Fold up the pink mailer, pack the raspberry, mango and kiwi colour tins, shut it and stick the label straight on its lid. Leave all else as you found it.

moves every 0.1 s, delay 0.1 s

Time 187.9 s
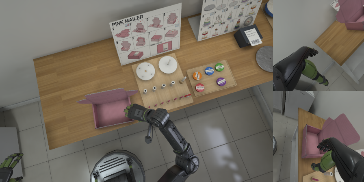C577 R497727262500600500405500531060t515510624i521584625m504584625r487584622l473587609e559720209 L353722200500597526501526403096t515512623i521394624m504394625r488393622l473399604e323701097

Re494513508 Le498521509
R500500499e495511506 Le498517507
Re496508505 L500500500e499514506
Re497507504 Le499512505
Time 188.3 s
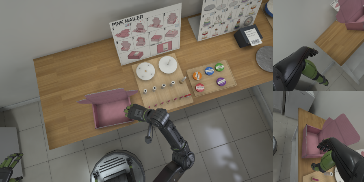C577 R497727262500600500405500531060t515510624i521584625m504584625r487584622l473587609e557724211 L353722200500596526500526404096t515512623i521394624m504394625r488393622l473399604e322708099

L500500499
Re499503502 Le499506503
hold
hold
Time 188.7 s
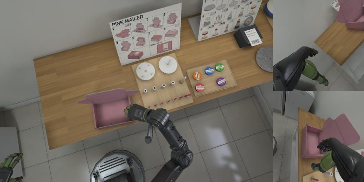C577 R497727262500600500405500531060t515510624i521584625m504584625r487584622l473587609e556726212 L353722200500596526501526404096t515512623i521394624m504394625r488393622l473399604e321711101

hold
hold
hold
B501496500
B502487499
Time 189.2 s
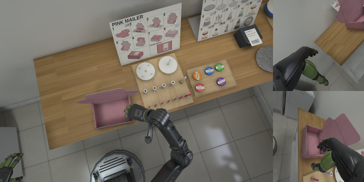C577 R497727262500600500405500531060t515510624i521584625m504584625r487584622l473587609e556726213 L353723200500597526500526403096t515512623i521394624m504394625r488393622l473399604e321712101

B503477498
B505469497
B507460497
B508453496
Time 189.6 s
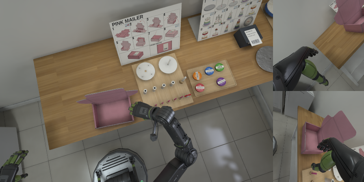C577 R508727267501600500405500531060t515510624i521584625m504584625r487584622l473587609e569726218 L364723206500596526500526404096t515512623i521394624m504394625r488393622l473399604e333712110

B509447496
B509442496
B510438495
B510436494
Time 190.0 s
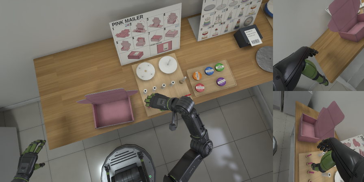C577 R530727278501600500405500533060t515510624i521584625m504584625r487584622l473587609e592726230 L386723220501597526499526404096t515512623i521394624m504394625r488393622l473399604e355712123

L501499500 B510435495
B510435495
B510437495
B510441495
